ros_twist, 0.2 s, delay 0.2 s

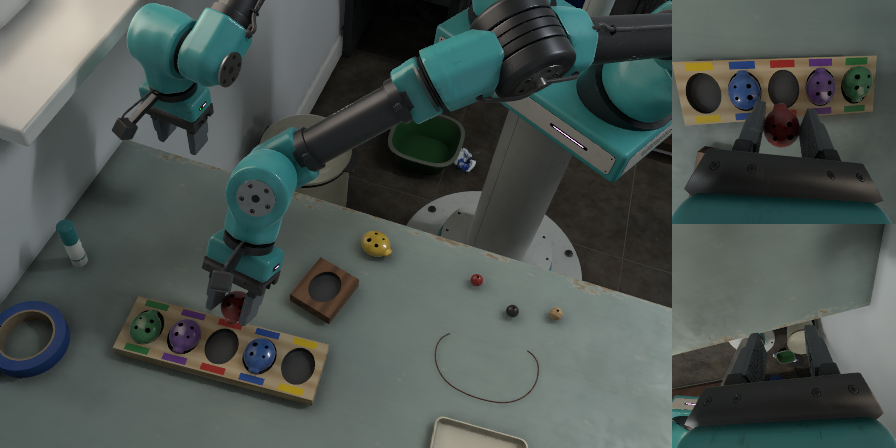R 782 -219 130, 1 0 -100, 38 -93 0, 48. L 890 52 76, 47 19 -86, 37 -93 0, 43. Camera 1141 501 963, -42 -42 -81, -75 66 4

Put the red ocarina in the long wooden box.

right_twist: {linear: {x: 0.000, y: 0.000, z: 0.000}, angular: {x: 0.00, y: 0.00, z: 0.00}}
right_gripper: {position: 0.048}
left_twist: {linear: {x: 0.016, y: 0.006, z: -0.007}, angular: {x: 0.01, y: -0.02, z: -0.03}}
left_gripper: {position: 0.035}
